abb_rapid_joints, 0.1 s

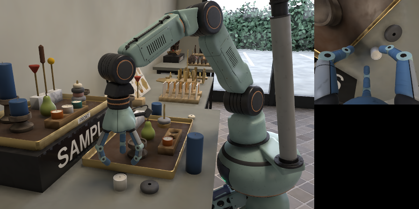R joints -34 21 86 -8 64 -50, 436 286 77, -1 -1 -100, 5 100 -1, 67, tips 0 -41 146, 36 21 147, -36 21 146. Torso joints 110. Base. Camera 391 941 428, -8 -95 -29, -100 8 1
MoveAbsJ [-34.2,21.2,85.9,-7.7,63.6,-50.2], vmax, fine, tool0;
g_MoveTo 66.7;
Set_thumb [0.0,-41.3,146.1];
Set_index [35.9,20.6,146.6];
Set_middle [-35.6,20.9,146.3];
Set_torso [110.3];
Set_base [0.0,0.0,0.0];

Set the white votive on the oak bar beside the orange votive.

MoveAbsJ [-36.6,25.0,81.4,-7.8,64.2,-47.8], vmax, fine, tool0;
g_MoveTo 67.1;
Set_thumb [0.0,-41.8,146.1];
Set_index [36.6,21.1,146.7];
Set_middle [-36.2,20.6,146.3];
